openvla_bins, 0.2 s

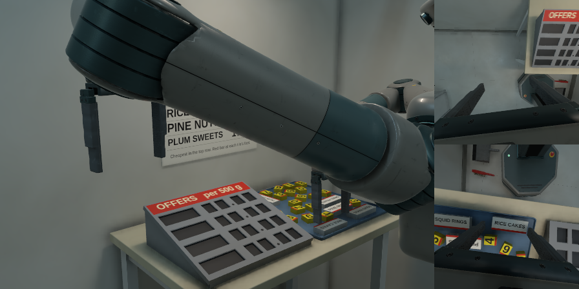R 342 207 1244, 5 99 16, -80 13 -59, 120. L -159 24 760, 2 98 20, 68 -16 72, 128. Base. Camera 510, -2 -98 -20

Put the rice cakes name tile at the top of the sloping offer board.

126 129 126 127 128 126 239 128 128 128 128 128 128 255 128 128 128
